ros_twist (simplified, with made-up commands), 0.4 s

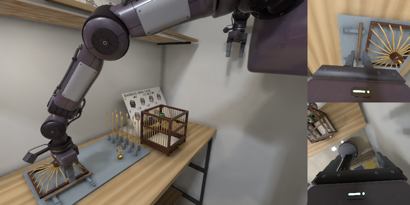R 439 -311 528, 0 0 -100, 0 -100 0, 110. L 440 563 63, 3 -9 -100, 94 35 0, 26. Base. Camera -112 544 487, 83 -50 -27, -51 -86 4

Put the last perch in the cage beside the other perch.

right_twist: {linear: {x: 0.000, y: 0.000, z: 0.000}, angular: {x: 0.00, y: 0.00, z: 0.00}}
right_gripper: {position: 0.110}
left_twist: {linear: {x: -0.001, y: 0.000, z: -0.059}, angular: {x: 0.00, y: -0.01, z: 0.02}}
left_gripper: {position: 0.026}
cmd_vel: {linear: {x: 0.000, y: 0.000}, angular: {z: 0.000}}
